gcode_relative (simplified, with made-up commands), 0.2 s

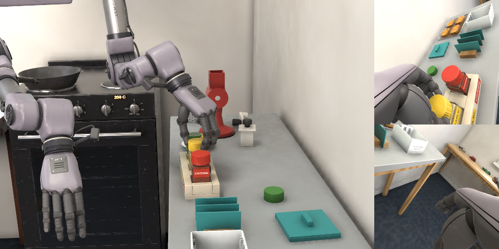R 621 41 861, 0 0 -100, 100 0 0, 96, tips 15 -12 123, 26 105 124, 5 106 125, -16 106 122, -40 102 103. L 470 354 941, -1 0 -100, -81 -59 1, 38, tips 16 -20 124, 23 -72 125, 5 -73 125, -12 -43 55, -28 -40 50. Base. Camera 1597 6 1352, -92 26 -30, 28 96 -2

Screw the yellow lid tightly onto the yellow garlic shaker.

T2 G91 G1 X-0.8 Y0.2 Z-0.4 A0.0 B-0.3 C-23.8 S23.3
